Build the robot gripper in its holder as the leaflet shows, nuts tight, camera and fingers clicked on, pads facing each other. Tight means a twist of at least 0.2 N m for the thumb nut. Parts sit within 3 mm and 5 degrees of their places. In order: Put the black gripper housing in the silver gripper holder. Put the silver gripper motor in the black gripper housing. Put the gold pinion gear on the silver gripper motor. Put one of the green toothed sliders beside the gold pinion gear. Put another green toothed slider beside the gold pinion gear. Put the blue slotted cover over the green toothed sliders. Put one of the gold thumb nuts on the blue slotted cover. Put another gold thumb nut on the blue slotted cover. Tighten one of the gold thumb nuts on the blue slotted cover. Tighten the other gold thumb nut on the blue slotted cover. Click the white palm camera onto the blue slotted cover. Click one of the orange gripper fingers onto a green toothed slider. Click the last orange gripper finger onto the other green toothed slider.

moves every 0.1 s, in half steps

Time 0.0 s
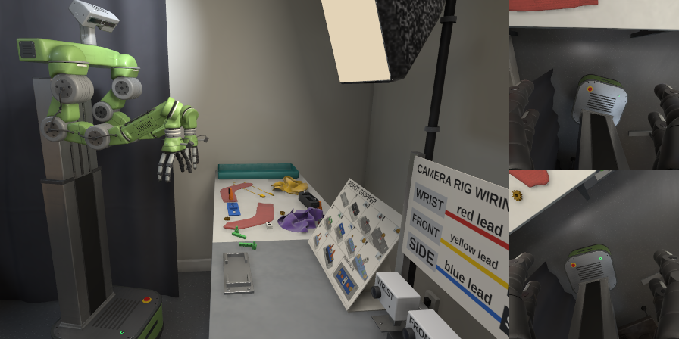C514 R421585570502600501461501408126t518426647i518574647m482574647r482426647e349550575 L420598665506600495510495401126t518574647i518426647m482426647r482574647e343560675

R497498500 L497498500
R499498484494502500500 L504498513506496497500
R501500463487508498500 L515498533513492493500
R503496436476514498500 L528494564524486491500
R503490408466518496500 L540488597538478485500
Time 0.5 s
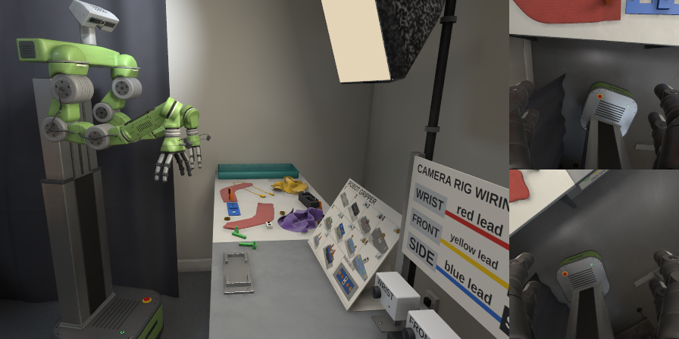C514 R422585559502599488455490411126t518426647i518574647m482574647r482426647e349550575 L424597676510599510518508402126t518574647i518426647m482426647r482574647e345560675

R501480380455522493500e511516492 L544478615546472481500e510502499
R496468357444526493500 L541468621549472478500
R490452348438528493500 L537452625551474478500
R485438351435526493500 L534438631556472477500
R480430364438524493500 L528424631559474474500
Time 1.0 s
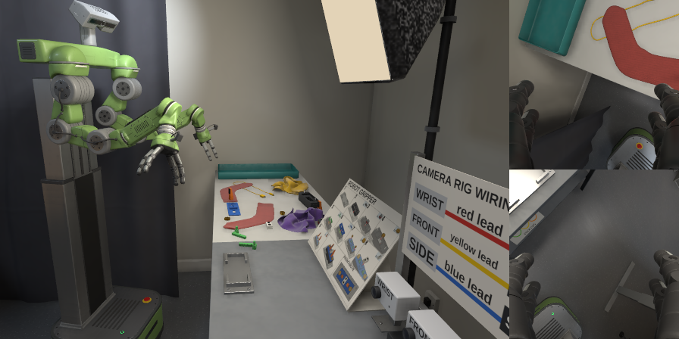C514 R421573519500580440435454440126t518426647i518574647m482574647r482426647e352554572 L435585711519580556546543423126t518574647i518426647m482426647r482574647e350561675

R478424382442520495500 L523412625561476474500
R477416392444518496500 L516400615560478476500
R474404395441518496500 L512392602558482477500
R470390399434516497500 L509386591560484479500
R468376406429512499500 L507380579561486480500
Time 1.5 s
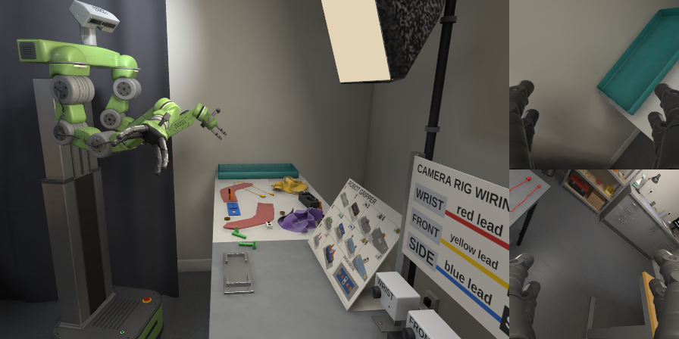C514 R415550492490543410426437477126t518426647i518574647m482574647r482426647e355556568 L439559739518541589566562458126t518574647i518426647m482426647r482574647e357563677

R472364419429510501500 L504372565563490482500
R477362433429506504500 L503360555567492483500
R483360450429502510500 L509350541571496487500
R491358464429498513500 L514346526572500492500
R500358477429496518500 L517350509574502496500
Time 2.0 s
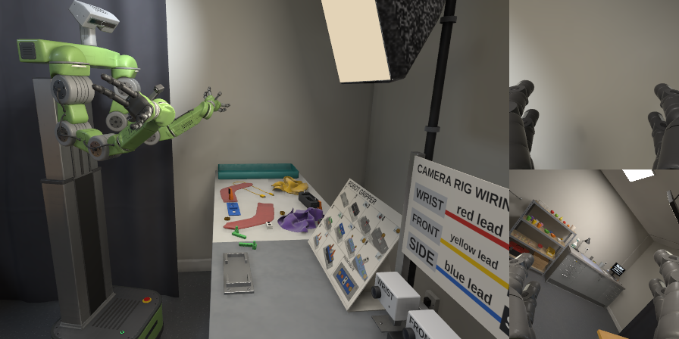C514 R411507474486475404430434528126t518426647i518574647m482574647r482426647e357558563 L442515753514474596576564506126t518574647i518426647m482426647r482574647e364563679

R509360492427494525500 L521358493574504502500
R520368506427494534500 L532366478575504509500
R529382519428496541500 L542372463576504516500
R542406521435498548500 L556390454576506527500
R555434517444500557500 L570414455571506537500
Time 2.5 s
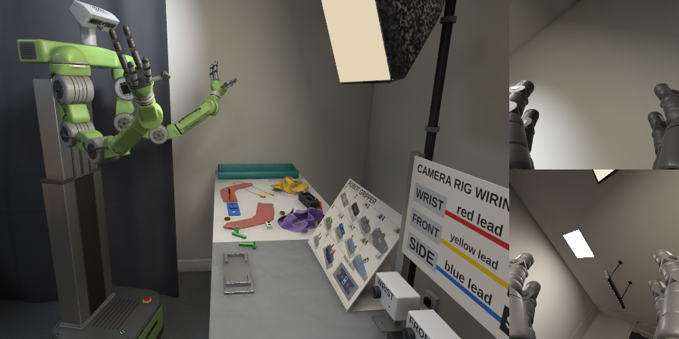C514 R420475477508423437452442565126t518426647i518574647m482574647r482426647e358559556 L455481743526423559567558546126t518574647i518426647m482426647r482574647e372563685

R565468501456500564500 L584448469561502547500
R573502477469502571500 L596480485551500556500
R568538443491502572500 L601516519533502563500
R554574412517502567500 L598548556510502568500
R541586419530500554500 L579570560493502562500
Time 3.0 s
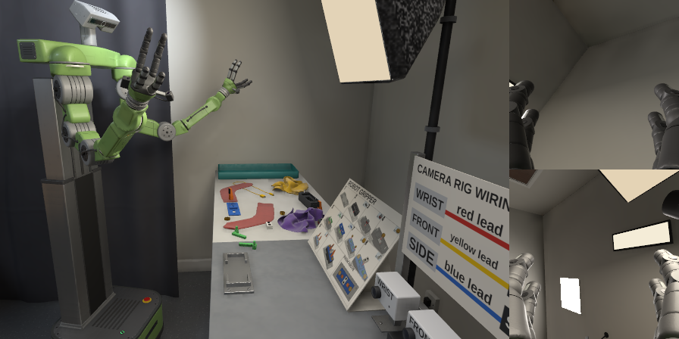C514 R439484464553436444491431571126t518426647i518574647m482574647r482426647e356559547 L482483747566434536534569563126t518574647i518426647m482426647r482574647e378560694

R534578448530498540500 L557578539482502551500
R530572468530496532500 L543578522478504543500
R525566476531496526500 L534572515478502538500
R512548486522498517500 L520550509484500527500
R503532492514500512500 L510532504491502517500
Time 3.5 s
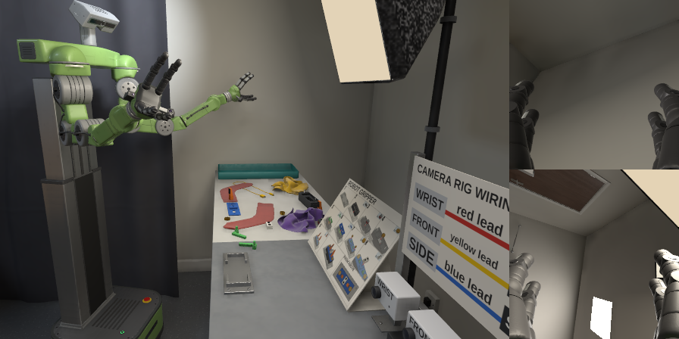C514 R446501457566464434507416553126t518426647i518574647m482574647r482426647e351542551 L493501752584465542511586550126t518574647i518426647m482426647r482574647e376553694

R500520494510500507500 L504524502494502511500
R499510496 L501522504493500510500
L500522506493498510500
R496500498501500501500 L500522506493498510500
Re501498499 L500522506493500510500e476408487
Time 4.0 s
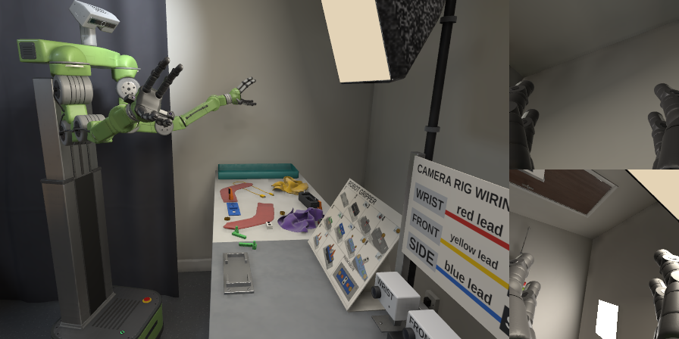C514 R447503457567468433510414550126t518426647i518574647m482574647r482426647e350538551 L494508753586476544502590544126t518574647i518426647m482426647r482574647e376552693

L501520507493500510500e478412488
L498524504491500511500e487452493
L500524503491500511500e500494500
L503522506493500510500e506506503
L501512504
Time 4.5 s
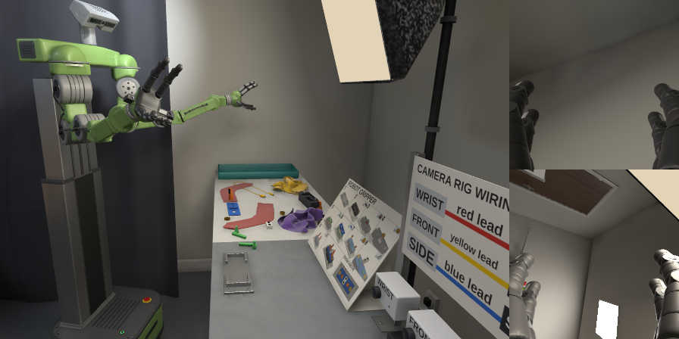C514 R447503456567468433510414550126t518426647i518574647m482574647r482426647e350538552 L495515754588486546495592538126t518574647i518426647m482426647r482574647e373542692

hold
hold
hold
hold
hold
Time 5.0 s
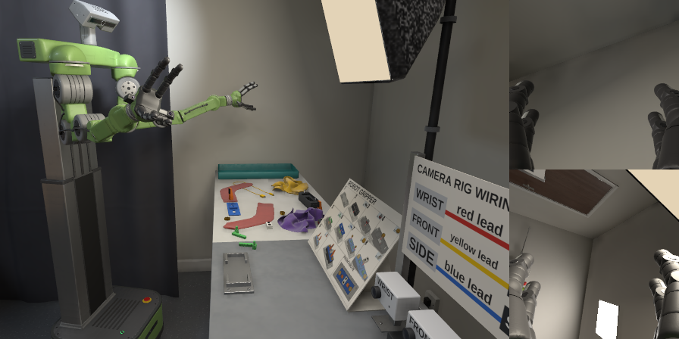C514 R447503457567468433510414550126t518426647i518574647m482574647r482426647e350538552 L495515754588486546494592538126t518574647i518426647m482426647r482574647e373542692

R496498501
R496498501 L496498501
hold
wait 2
R504506507506496497500t500506500i500495500m500495500r500505500 L499498479499504501500t500494500i500506500m500506500r500494500e500508494
R515516513513490499500t500511500i500489500m500489500r500511500 L501498452499508501500t500489500i500511500m500511500r500489500e496518487
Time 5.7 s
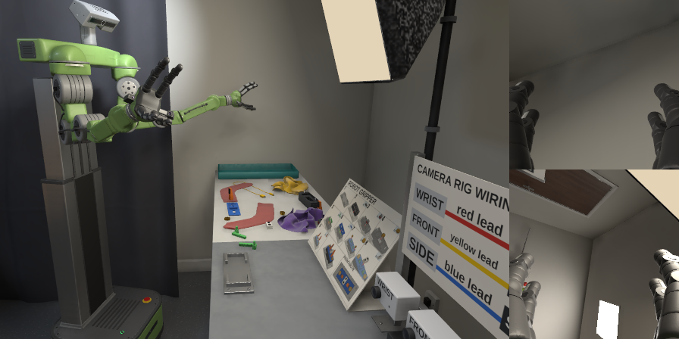C514 R447504457568469433508413549126t518427647i518573647m482573647r482427647e350538552 L495515753588487545494592538126t518573647i518427647m482427647r482573647e373543692

R526528522521484499500t500511500i500489500m500489500r500511500 L503498425496514501500t500489500i500512500m500512500r500488500e495528480
R536538529530480496500t500509500i500489500m500489500r500511500 L508500401493518501500t500491500i500511500m500511500r500489500e496534479
R540542536535480496500t500507500i500489500m500489500r500511500e504496504 L510504383490522504500t500493500i500511500m500511500r500489500e496536473
R543550542540480498500t500505500i500489500m500489500r500511500 L513516372487524507500t500494500i500511500m500511500r500489500
R541552546542480498500t500505500i500489500m500489500r500511500 L520522367484526510500t500495500i500511500m500511500r500489500
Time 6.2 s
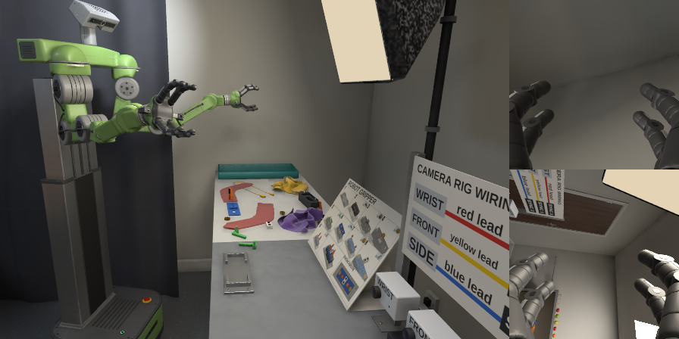C514 R457515466578486439500403523096t518443647i518554647m482554647r482446647e351539554 L498516725595493530497595531095t518557647i518446647m482446647r482554647e370551685

R539554552544480500500t500506500i500489500m500489500r500511500 L525530368483526511500t500494500i500504500m500504500r500496500e506506475
R534554553545482501500t500507500i500489500m500489500r500511500 L530536369481526512500t500493500i500504500m500504500r500496500e516510476
R533554554547484502500t500508500i500489500m500489500r500511500 L534542371478526515500t500492500i500503500m500503500r500497500
R529554556545486504500t500509500i500489500m500489500r500511500 L537548371476526518500t500498500i500511499m500511499r500489499
R524556557545488504500t500509500i500488500m500488500r500512500 L535558369476526521500t500502500i500501500m500501500r500499500
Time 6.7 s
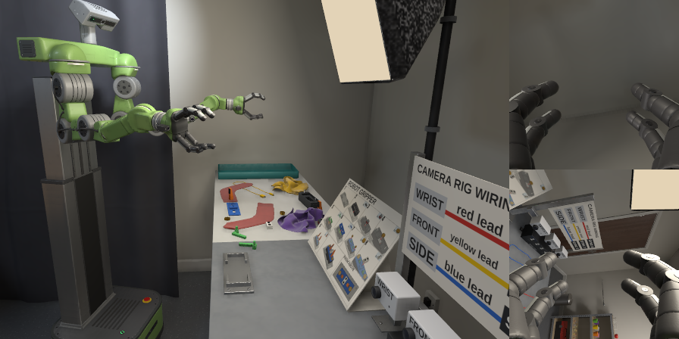C514 R467530479586508450500401485072t518452647i518540647m482540647r482460647e352539557 L506526693599507510492598516079t518548647i518453647m482453647r482547647e374551678

R520554558547492505500t500509500i500494500m500494500r500506500 L528558368475526524500t500501500i500501500m500501500r500499500
R517556561549494508500t500509500i500494500m500494500r500506500 L521560369475524526500t500497499i500496500m500496500r500504500
R511556561548494509500t500512500 L510562371475524529500t500496500i500498500m500498500r500502500
R507554562545496509500t500503500i500493499m500493499r500507499 L500562373477522531500
R504552565546500511500t500510497i500482495m500482495r500518495 L490562377477522533500t500499500
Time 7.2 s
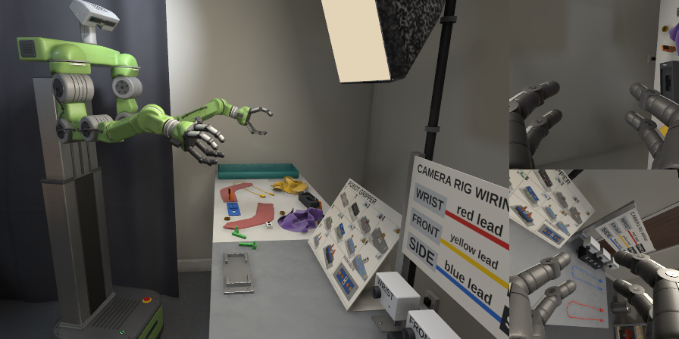C514 R472548497587535466509420441045t518468647i518529647m482529647r482471647e353540559 L513545653593531483468594496076t518546647i518454647m482454647r482546647e380548671

R500554566548502512500t500504500i500499500m500499500r500501500 L480564381477522536500
R494554566546506514500t500503500i500504501m500504501r500496501 L471564383478520541500
R492552566544508516500 L463564386481520543500
R487550565543508519500 L447562390481520546500
R482548565542510521500 L431562394482518551500
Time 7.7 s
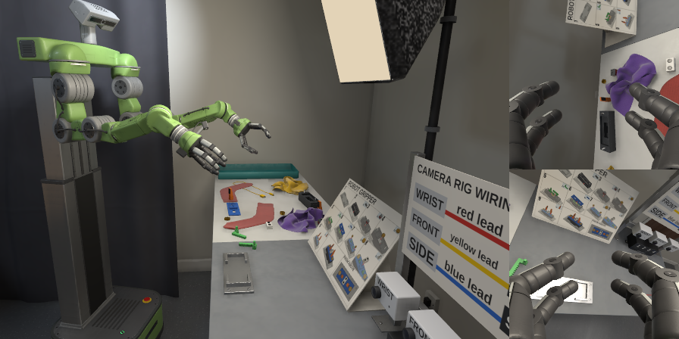C514 R471563515579558480513453413040t518472647i518528647m482528647r482472647e353541562 L504564620571557459434574488076t518546647i518454647m482454647r482546647e385543664

R476548565541514522500 L419558401486518552500
R470548564539518523500e507502504 L410554409489518555500e519480474
R466546563536520526500e507502504 L400550422492516561500e523488472
R466542560533520526500e507502504 L394548436496516565500e527492474
R468534553528520523500e508502503 L403538457502514559500e527490477
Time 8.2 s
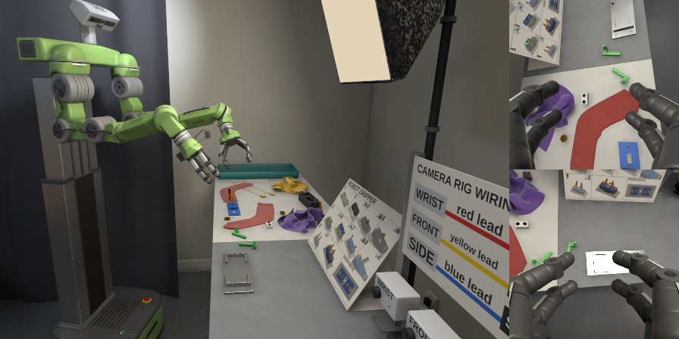C514 R463576531563577491505485401041t518471647i518528647m482528647r482472647e353542566 L482578598533577446407535492076t518546647i518454647m482454647r482546647e389539657

R469528543521518522500e506502503 L420526477505512551500e526490481
R474520531515514516500e507502502 L442514492505510537500e521488488
R481512521510510510500 L463506499504506524500e517492492
R488504511 L480502502
Re519552493
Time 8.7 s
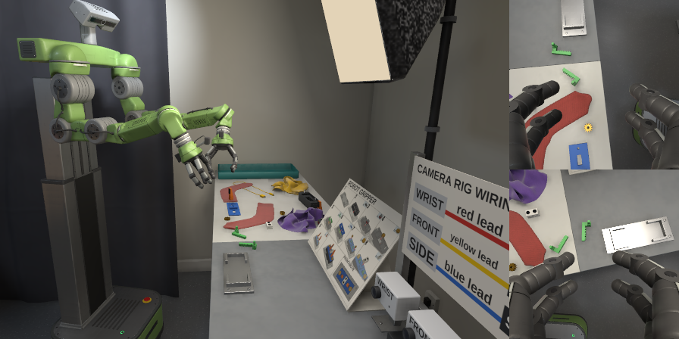C514 R457582539550586496493500400041t518471647i518528647m482528647r482472647e353543567 L464584592500585447400501501076t518546647i518454647m482454647r482546647e392538654

R499498501501500501500
hold
hold
hold
hold
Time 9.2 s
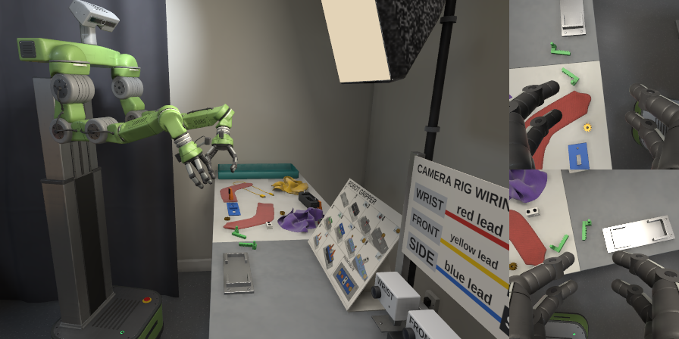C514 R457583539550587497493500400041t518471647i518528647m482528647r482472647e354542567 L464584592500585447400501501076t518546647i518454647m482454647r482546647e392538654

hold
R498496504
hold
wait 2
R499502501 L499502501
R496512501e504518499 L497510503e506510497
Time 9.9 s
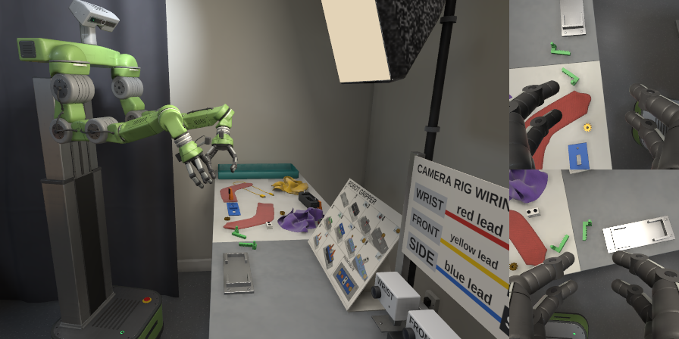C514 R457583540550587497493500400041t518471647i518528647m482528647r482472647e354542567 L464584592500585447400501501076t518546647i518454647m482454647r482546647e393538654

R496526501e504534499 L497524503e504524499
R499538501e504542499 L497538503e504538499
R499546501e504546499 L499548501500500500500e506546497
R499554501e503550500 L499554501e504550499
R499552501e503548500 L499550501e504548499
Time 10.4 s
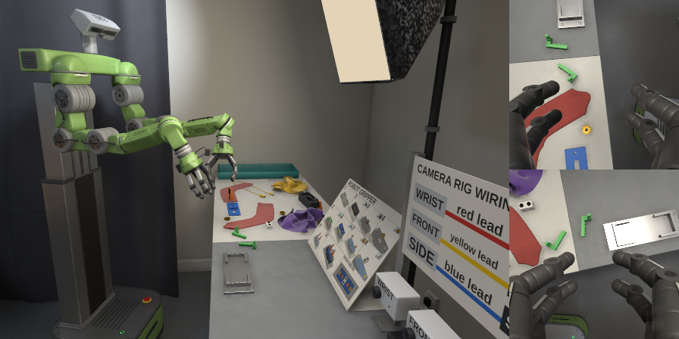C514 R457594540550587497493500400041t518471647i518528647m482528647r482472647e354554567 L464596592500585447400500501076t518546647i518454647m482454647r482546647e393549654

R497546503e503546500 L499546501e504544499
R497540503e503544500 L496540501e504542499
R497540503e503544500 L496540501e504542499
R499540501e504542499 L497540503e504542499
R499540501e504542499 L499540501e504542499
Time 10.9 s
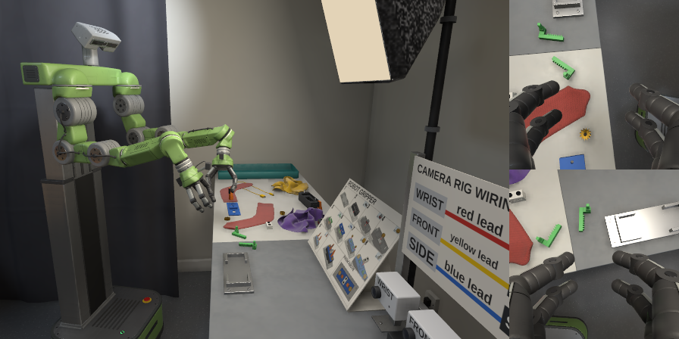C514 R457606540550587497493500400041t518471647i518528647m482528647r482472647e354566567 L464608592500585447400500501076t518546647i518454647m482454647r482546647e393561654

R499540501e503542500 L499540501e504542499
R499538501e503542500 L499538501e504540499
R496530501e504538499 L497530503e504536499
R496516501e504526499 L497516503e504524499
hold
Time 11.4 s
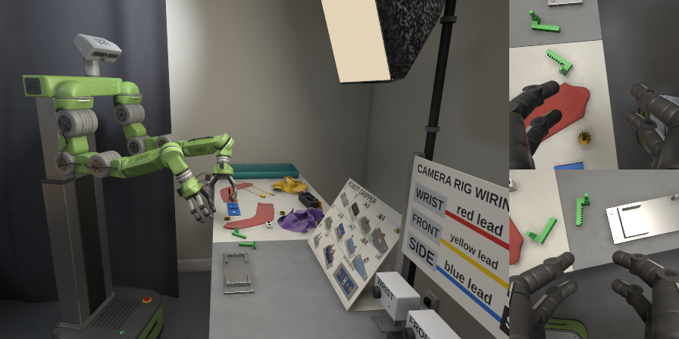C514 R457615540550587497493500400041t518471647i518528647m482528647r482472647e354576567 L464617593500585447400500501076t518546647i518454647m482454647r482546647e393571654

R499498501
hold
hold
hold
R499496501 L499496501
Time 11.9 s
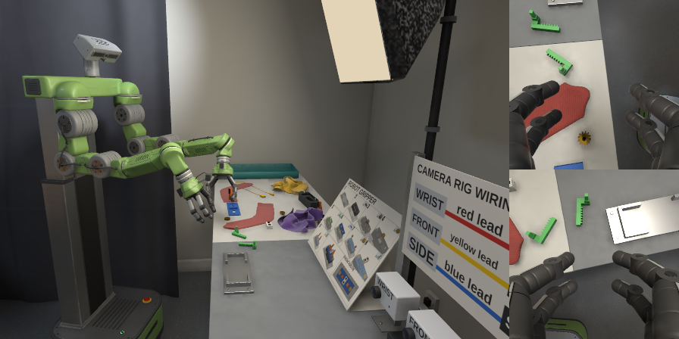C514 R457615540550587497493500400041t518471647i518528647m482528647r482472647e354576567 L464617593500585447400500501076t518546647i518454647m482454647r482546647e393571654

R499484501e503484500 L499484501e504484499
R497472503e503472500 L497472500e504470499
R497468503e503470500 L496470501e504468499
R496482501e503484500 L496482501
Re504494499
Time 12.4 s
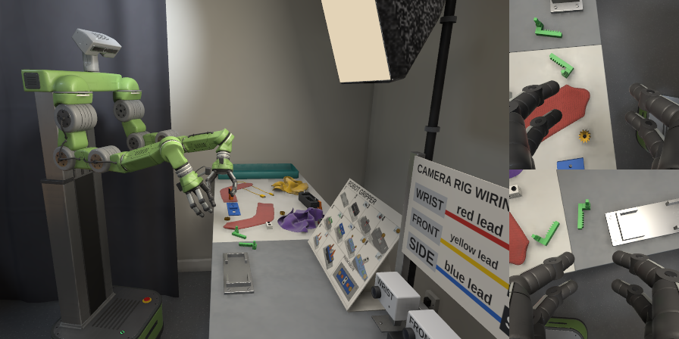C514 R457610540550587496493500400041t518471647i518528647m482528647r482472647e354571567 L464612592500585447400500501076t518546647i518454647m482454647r482546647e393565654

hold
hold
R499498501
L497498503
B502500501
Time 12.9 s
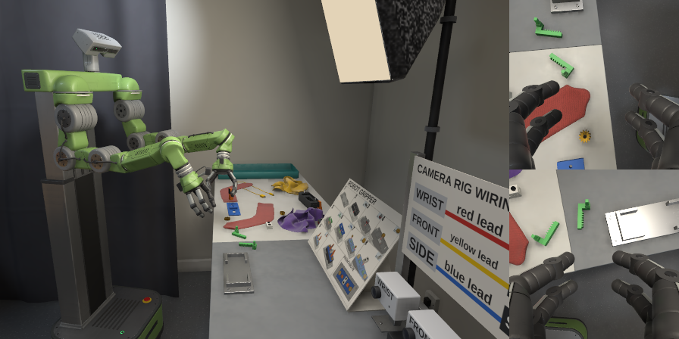C514 R457610540550587497493500400041t518471647i518528647m482528647r482472647e354571567 L464612592500585447400500501076t518546647i518454647m482454647r482546647e393565654

B506501502
B512503504
B519504507
B525506509
B531507511
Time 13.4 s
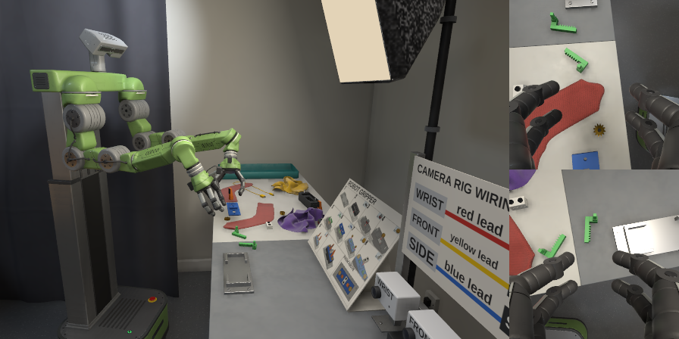C514 R469610544550587498495500400041t518471647i518528647m482528647r482472647e364571568 L475612597501585447400500498076t518546647i518454647m482454647r482546647e400565656

B536508513
B540509515
B544510516
B548510517
B550511518
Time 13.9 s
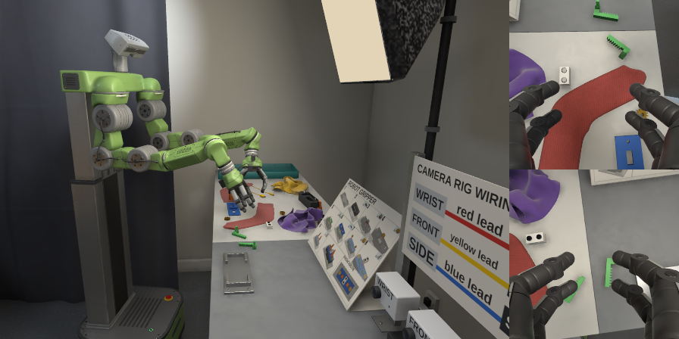C514 R494610554550587500500500400041t518471647i518528647m482528647r482472647e390571573 L497611607504585447400501493076t518546647i518454647m482454647r482546647e422565663

B553512519
B554513519
B555512520
B554512520
B553512519
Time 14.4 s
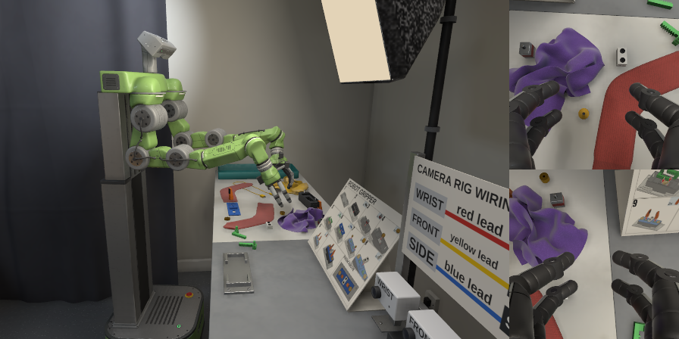C514 R533610572549587504508500400041t518471647i518528647m482528647r482472647e423571582 L532612625508585448401500485076t518546647i518454647m482454647r482546647e449565674

B552512518
B550511518
B547511517
B543510516
B539509514
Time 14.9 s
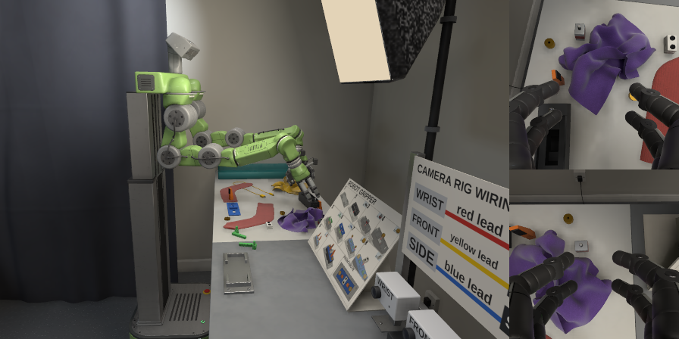C514 R560610587549587507514500401041t518471647i518528647m482528647r482472647e453571592 L556612640511585448402500479076t518546647i518454647m482454647r482546647e472565685

B534507512
B529506510
B523505509
B517504506
B511502504
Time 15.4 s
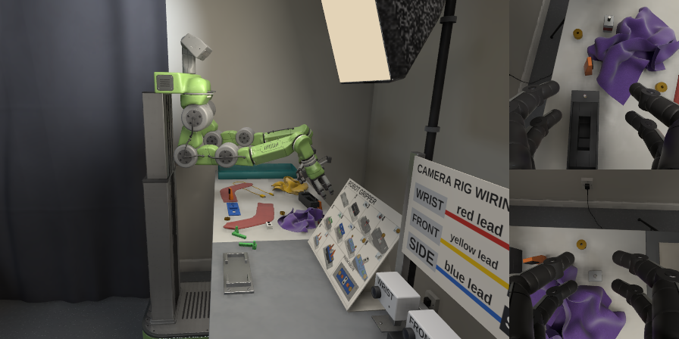C514 R577610597549587509518500402041t518471647i518528647m482528647r482472647e469571598 L571612650513585449403500476076t518546647i518454647m482454647r482546647e485565692

hold
hold
hold
hold
hold
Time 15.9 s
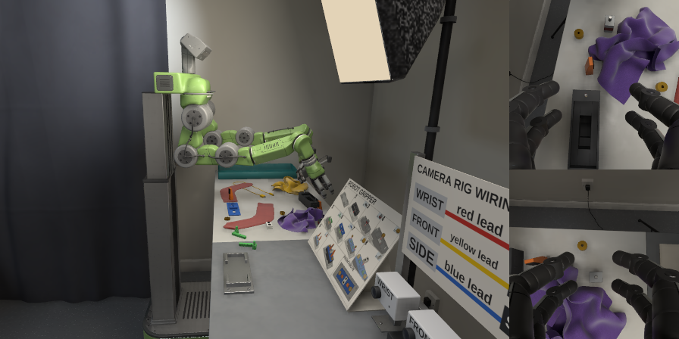C514 R577610598549587509518500402041t518471647i518528647m482528647r482472647e471571598 L571611651513585449403501476076t518546647i518454647m482454647r482546647e486565692

hold
R501528501500500492500 L500518520501500501500
R499554499502500484500 L499536537
R497562497503500483500 L499548548504502502500
R499554499502502484500 L500550552506502500500
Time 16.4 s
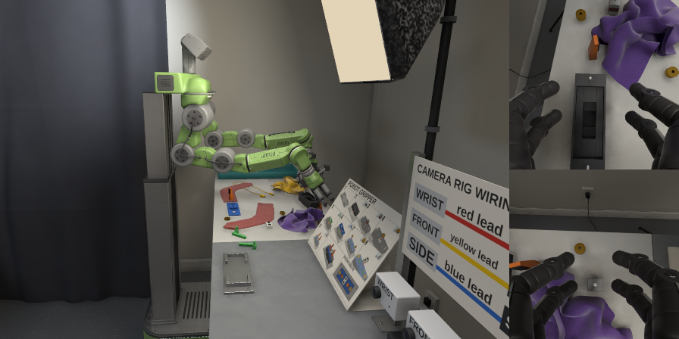C514 R578620597557581511518500402041t518471647i518528647m482528647r482472647e466577598 L571620659512586451403500476076t518546647i518454647m482454647r482546647e487567695

R500534500500502489500 L500546547504502502500
L501538538504500502500
L498520521
hold
hold
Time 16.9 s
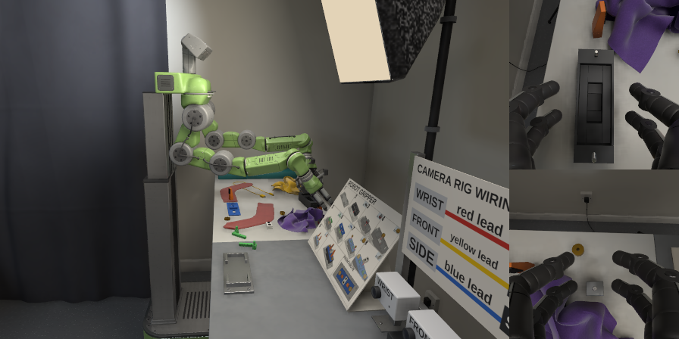C514 R578623597560579510517500401041t518471647i518528647m482528647r482472647e464580598 L572627665511587453403499477076t518546647i518454647m482454647r482546647e487570697

L497498500
R497502500 L499502501
R497526500e503520500 L499526501e504498502
R496550501 L497550500
R496560501 L496560498
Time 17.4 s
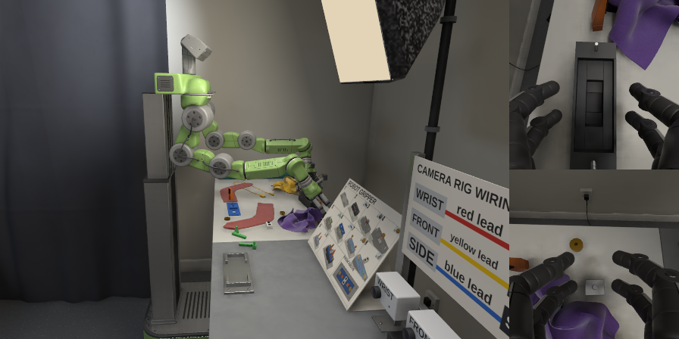C514 R578631597560580510517500401041t518471647i518528647m482528647r482472647e464583598 L572634665511587453403499477076t518546647i518454647m482454647r482546647e488571697

R497554500 L496556498
R496544501 L496544501501500499500
R496528501t500503500i500497500m500497500r500503500 L496526501t500497500i500503500m500503500r500497500
R497512500t500508500i500495500m500495500r500505500 L497510500t500492500i500508500m500508500r500492500
Rt500510500i500495500m500495500r500505500 Lt500488500i500512500m500512500r500488500
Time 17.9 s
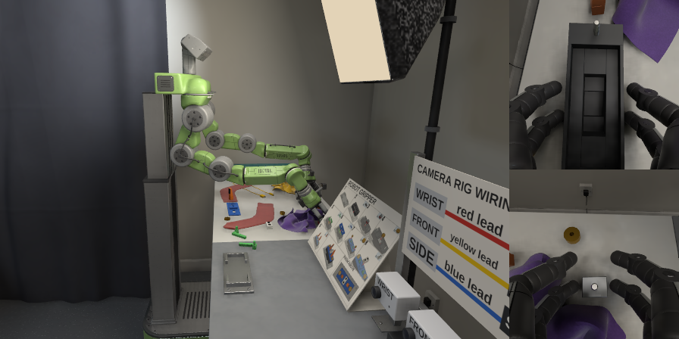C514 R578640597560580510517500401035t518475647i518526647m482526647r482474647e463586598 L571643665511588453403500477070t518543647i518457647m482457647r482543647e488574697

Rt500505500i500495500m500495500r500505500 Lt500488500i500512500m500512500r500488500
Rt500504500i500495500m500495500r500505500 Lt500497499i500505499m500505499r500495499
Rt500501500i500498500m500498500r500502500 Lt500489498i500516497m500516497r500484497
Rt500506498i500493497m500492497r500508497 Lt500480494i500529491m500529491r500471491
Rt500510496i500486494m500485494r500515494 Lt500474493i500536488m500536488r500464488
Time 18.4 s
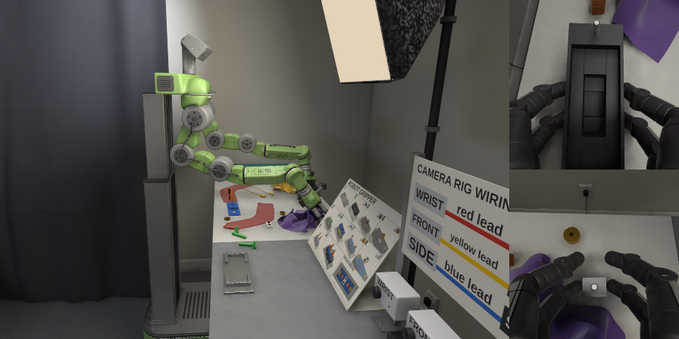C514 R578639597560579510517500401018t518484646i518518645m482521646r482479646e463586598 L571643665511588453403500477052t518534646i518466646m482466646r482534646e488575697

Rt500511496i500484494m500482493r500518493
Rt500507497i500490496m500484494r500516494 Lt500477493i500533489m500533489r500467489
Rt500501500i500498500m500486495r500515495 Lt500478494i500532490m500532490r500469490
Rt500490504i500512506m500497501r500503501 Lt500479495i500531491m500531491r500470491
Lt500480495i500530491m500530491
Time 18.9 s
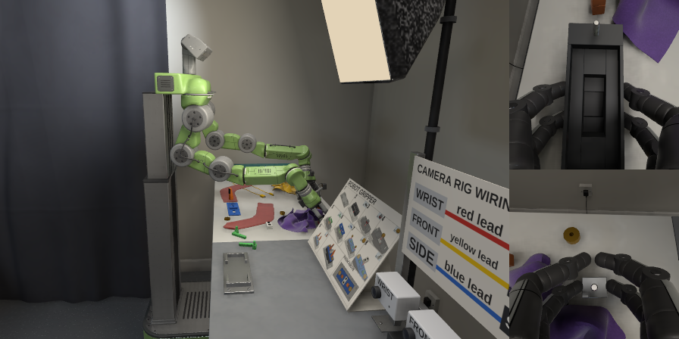C514 R578639597560579510517500401009t518487645i518512644m482521647r482479647e463586598 L571643665511588453403500477052t518534646i518466646m482466646r482534646e488575697

Ri500509504r500504501 Lr500471491
Rm500495499r500506499 Li500529492m500529492
Rm500494499
Rm500493499r500507498
Rm500493498 Lr500472492
R497500500m500492498r500508498 L499496501
hold
Rm500491497r500509497
hold
Rr500510497
R497486500m500490497r500510497 L497486500
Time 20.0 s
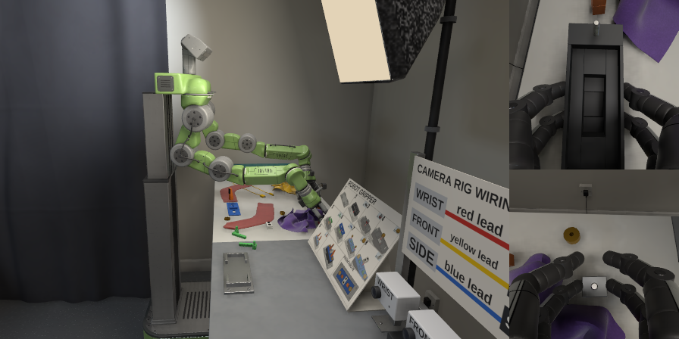C514 R578639597560579510517500401019t518482646i518518647m482521648r482479648e463586598 L571643665511588453403500477052t518534646i518466646m482466646r482534646e488574697

R497460500m500490496r500511496 L497464500e499496501
R497430497501498499500m500489496 L494440497e494494500
R490410493501494499500r500512496e502484496 L490424490500496500500e490484496
R482402484501488499500m500488496r500512496e503498492 L482420476500490500500
R474404475501482499500e506502486 L474422461499484501500
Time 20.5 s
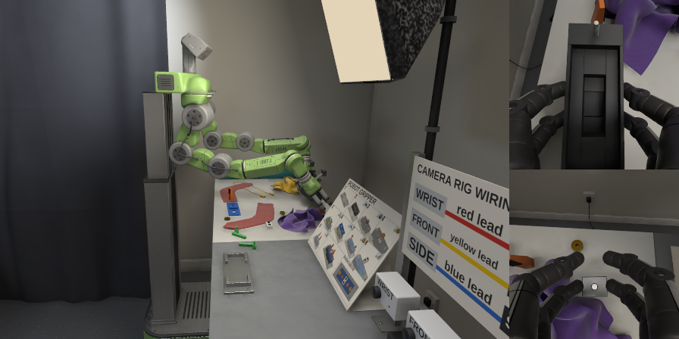C514 R576621595560579513522500402019t518482646i518518647m482521647r482479647e462583598 L570628663513588454404500473052t518534646i518466646m482466646r482534646e484572696

R467406465500476497500m500487496r500513496e509498480 L469430450499480501500
R461414457500472497500r500513495e510494476 L466440444500480500500
R459418454501470499500m500486495r500514495e516490471 L469452447500480500500
R457418452503468497500e522486465 L475462460499484501500t500481495i500528492m500528492
R456420451503466497500m500485495r500514495e523478461 L485476476499490501500
